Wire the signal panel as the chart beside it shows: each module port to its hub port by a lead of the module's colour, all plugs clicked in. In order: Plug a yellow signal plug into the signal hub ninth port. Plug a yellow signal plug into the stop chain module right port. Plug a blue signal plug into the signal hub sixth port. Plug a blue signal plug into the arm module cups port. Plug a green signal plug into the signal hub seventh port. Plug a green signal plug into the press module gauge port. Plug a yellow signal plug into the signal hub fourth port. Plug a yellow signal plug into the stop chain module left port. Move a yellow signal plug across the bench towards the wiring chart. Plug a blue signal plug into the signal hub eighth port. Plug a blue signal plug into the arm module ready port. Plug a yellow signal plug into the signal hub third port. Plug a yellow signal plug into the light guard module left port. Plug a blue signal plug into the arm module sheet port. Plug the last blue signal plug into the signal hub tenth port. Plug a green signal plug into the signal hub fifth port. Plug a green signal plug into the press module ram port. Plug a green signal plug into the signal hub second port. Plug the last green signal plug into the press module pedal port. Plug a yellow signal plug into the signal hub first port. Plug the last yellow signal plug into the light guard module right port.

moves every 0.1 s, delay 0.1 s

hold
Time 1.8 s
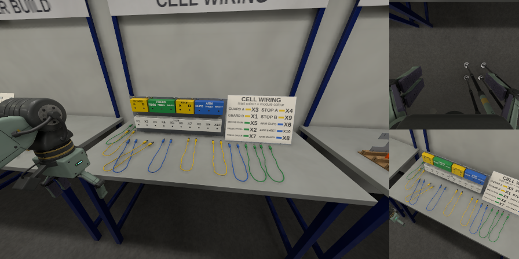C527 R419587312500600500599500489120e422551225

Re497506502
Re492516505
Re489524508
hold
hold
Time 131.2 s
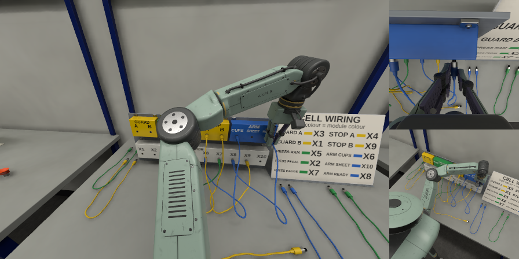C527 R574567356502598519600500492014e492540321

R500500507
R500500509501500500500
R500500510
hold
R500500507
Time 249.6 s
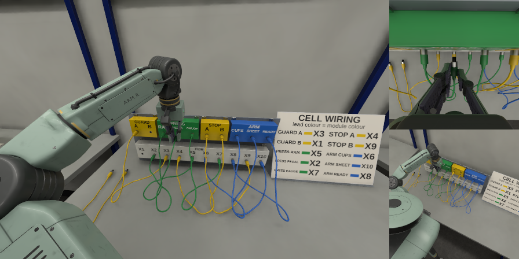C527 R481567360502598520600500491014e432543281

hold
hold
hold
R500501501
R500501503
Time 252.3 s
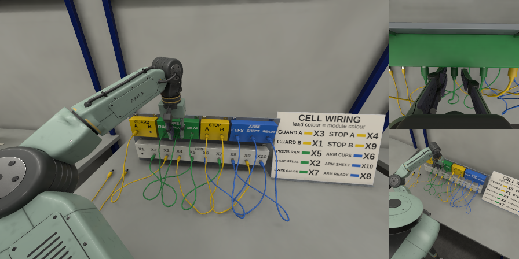C527 R482567366502598520600500491030e435544286

R478485493e496496488
R461487491e489502482
R449490489e485505479
R447494489e486507479
R446497490e487507480
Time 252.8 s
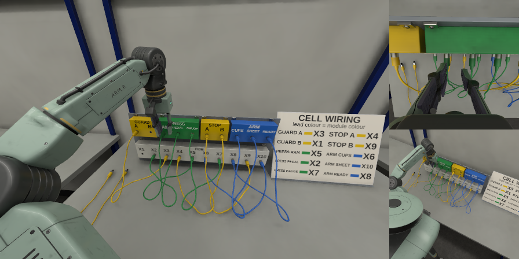C527 R468561362502598520600500491030e431543279

R447498490e489507482
R447497490e491506484
R447498490e492505485
R446499490e493505487
R447502490e493507489
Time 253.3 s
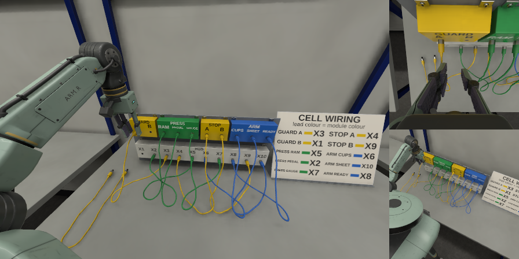C527 R439559357502598520600499491030e425547269

R448509492e493509491
R452518495e493511492
R461532499e490519493
R471543503e489524493
R485550506e489525493
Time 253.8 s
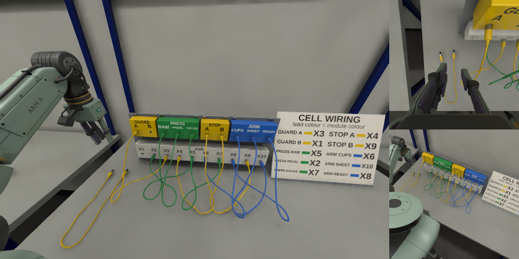C527 R414566353503598520600499491030e421553264

R496552508
R502552509
R505552508
R510549506e493526496
R513541504e495520495
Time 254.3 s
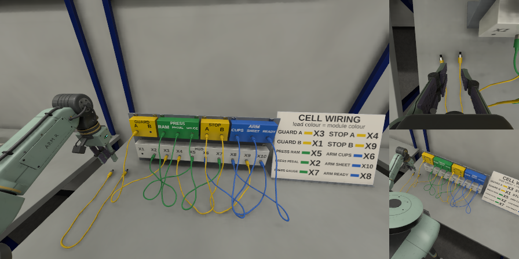C527 R411593357502598520600500491030e416568262

R513530502e497513496
R511518500
R506507499
hold
R500500500
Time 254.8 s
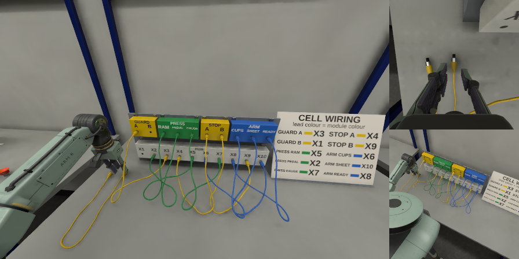C527 R417607358502598520600500491030e415575260

hold
R500501501
R500507502499500500500
R500514503498499500500
R501520504
R501520504
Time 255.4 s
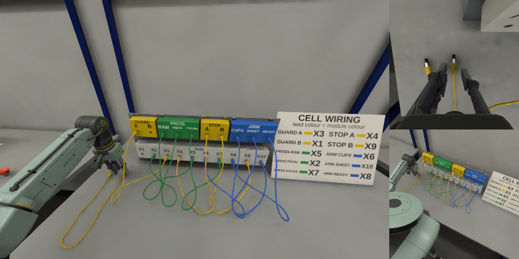C527 R417610359502598519600500492030e415576261

R501515503
R500508501
R500503500
R500502500
R500502500499500500500
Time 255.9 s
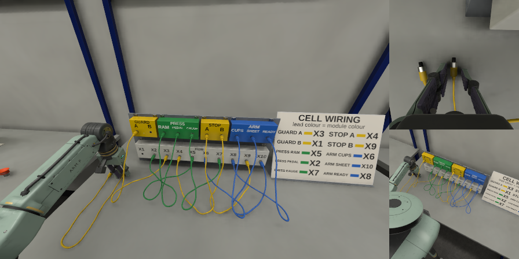C527 R417616360502598519600500492030e414580262

R500502500499500500470
hold
hold
hold
hold
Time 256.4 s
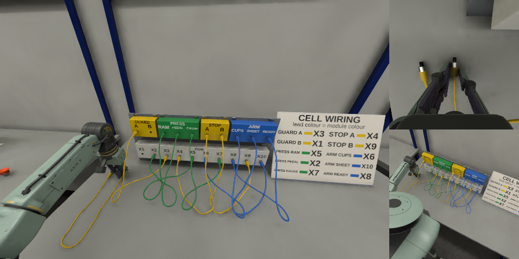C527 R417616360501598518600500492017e415579262

hold
hold
hold
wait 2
R501494500
R500487501500500498500e501493501
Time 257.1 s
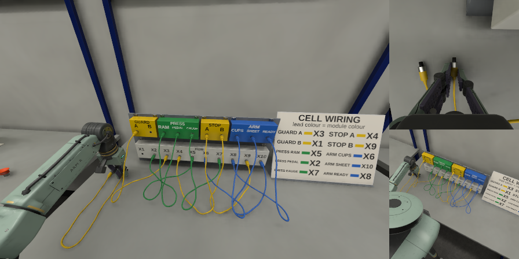C527 R417616360501598518600500492014e415580262

R498478503500500493500e502491505
R496475506500500488500e504492512
R495476508500500485500
R497480509499500484500
R503479511499500483500
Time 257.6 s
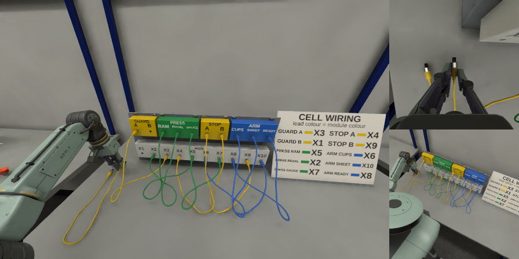C527 R415604363519597517598482492014e416575266

R511480512500500483500
R521484510500500483500
R528491505500500484500e501507509
R531498499500500485500e498514497
R528502494500500487500e496517491
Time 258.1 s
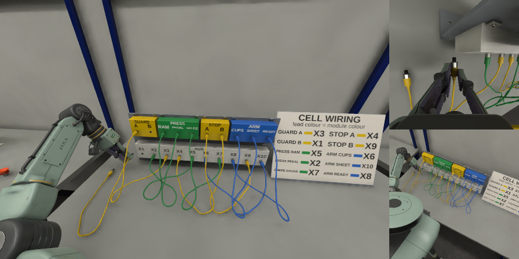C527 R424598367546587517589455492014e419578276

R522504493500500490500
R516501494500500494500
R508501496500500497500
R503501498
hold
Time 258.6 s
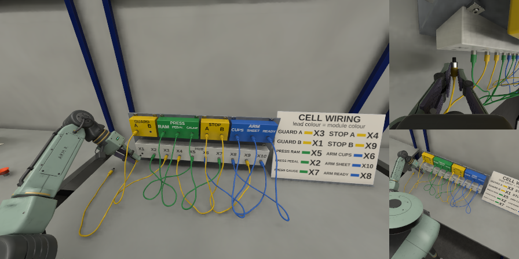C527 R433598364557581517582444492014e417584272

hold
R500500501
R500500503499500500500
R500501504499500501500
R500501505
R500500506
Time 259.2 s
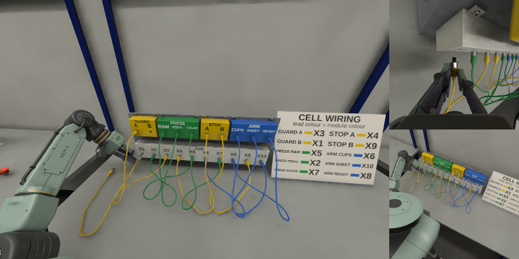C527 R433598365557581516582444493014e418583274

R501500506
R501500506
R501500506
R500500506
R500501506
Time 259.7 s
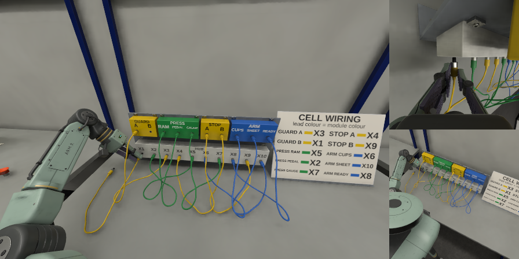C527 R434598368556581516583444493014e419583277

R500500507
R501500508
R501500509
R501500509
hold
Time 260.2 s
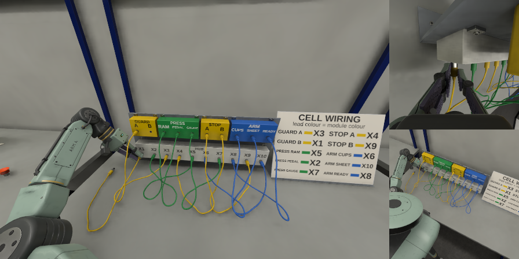C527 R434598370556581515583444493014e420582280

hold
hold
R500501502
R500501501501499500516
hold
hold
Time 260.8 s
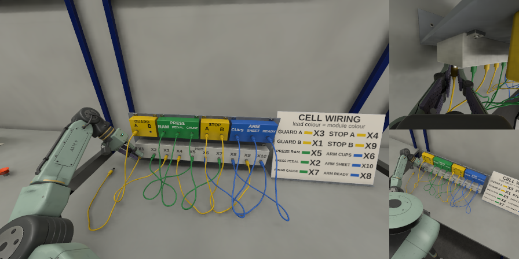C527 R434598371556581515583444493014e420582280

R500500499
R500500499
hold
R499499500
R495493499
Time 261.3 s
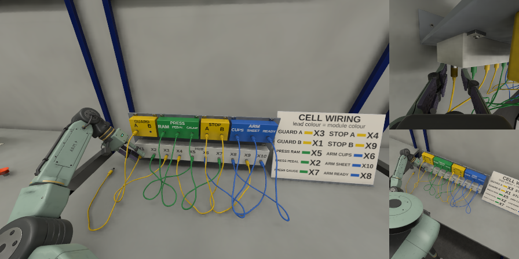C527 R434599371556581516583444493030e420582280

R490485497e501486499
R481474494501500503500
R472470491501499507500
R467484490501499513500e501471490
R466503489501499517500e496477484
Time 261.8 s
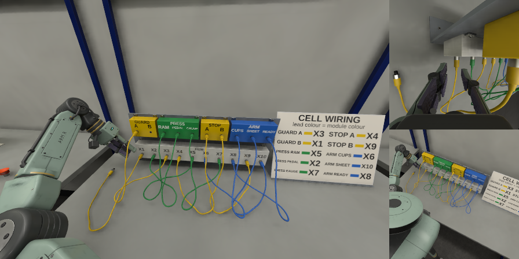C527 R424589368551584517586450493030e421575280

R467517488500500519500e495489478
R468523489501499519500e492497479
R469526490501499519500e493500477
R470526490501499519500
R474523491500499516500
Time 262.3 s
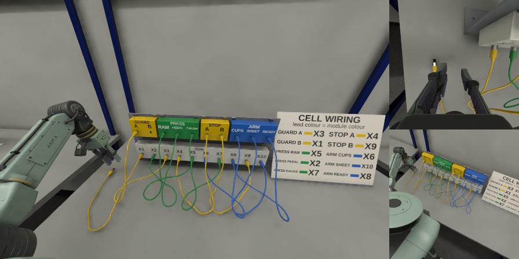C527 R408599362520596519598481494030e418569269

R479519493500499513500
R486514495501499510500
R491510497501500507500
R495505498
R498502500500500501500
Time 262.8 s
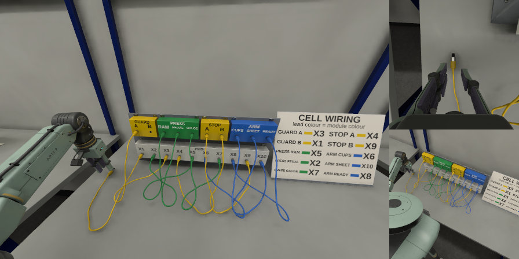C527 R399606359502598520600500495030e416570262

R500500500
hold
R500501500
R500507502499500500500
R500514504
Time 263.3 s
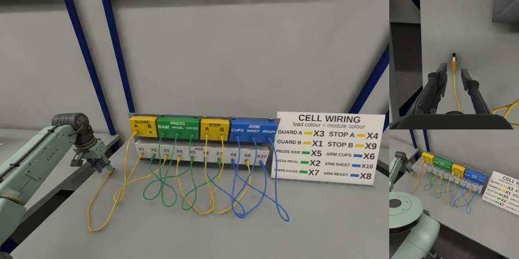C527 R399607359501598520600500495030e416570262

R501520505499500500500
R500521504
R500515503e499504503
R500509502
hold
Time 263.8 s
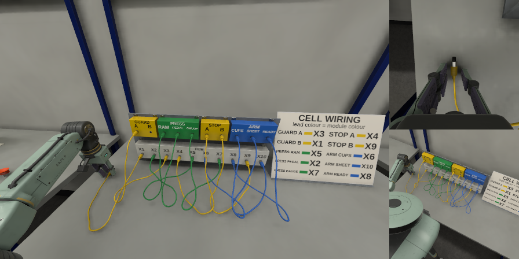C527 R399616362501598518600500495030e415575264

R500502499
hold
R500501499499500500470
hold
R500501500
hold
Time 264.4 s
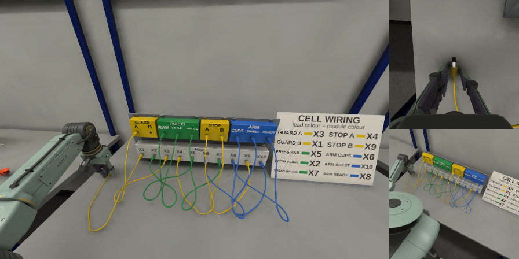C527 R399617361501598518600500495023e415575264

hold
hold
hold
hold
R500493500
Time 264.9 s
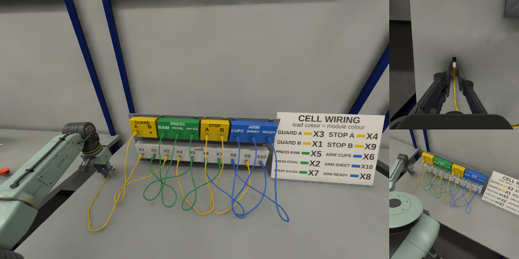C527 R399617362501598518600500495014e415575264

R502484498
R506470493
R511460488e502480491
R514454483500501500500e503475487
R517453481e504474486
